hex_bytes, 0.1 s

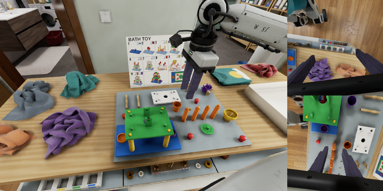R 163 316 364, 0 100 0, -13 0 99, 44. L -407 165 20, 0 100 0, -91 0 -41, 128. Base. Head -24 43. Camera 520, 0 68 73, 100 0 0

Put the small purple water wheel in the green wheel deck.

71C89D863800800800A87800800800800800800000800800800800800
